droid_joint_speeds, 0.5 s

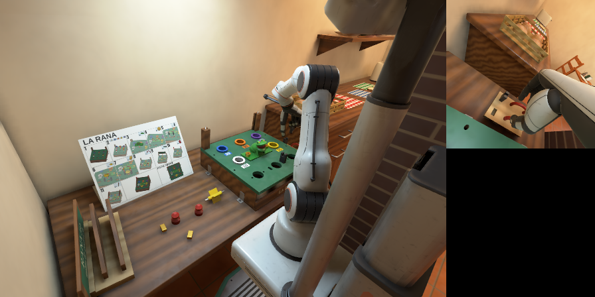R joints 41 22 94 -55 56 57, 484 -502 143, -5 0 -100, -2 -100 0, 27, tips 21 32 177, 22 100 178, 9 62 105, -14 57 94, -30 55 84. Torso joints 386. Base. Camera -142 527 705, 64 -56 -52, -63 -77 5

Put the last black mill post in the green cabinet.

[0.08, 0.33, -0.33, 0.08, -0.12, -0.01, 0.81, 0.000, -0.003, 0.001, 0.000, 0.006, 0.001, 0.000, 0.000, 0.000, -0.002, 0.000, 0.001, -0.001, 0.000, 0.002, 0.000, 0.000, 0.000, 0.000]
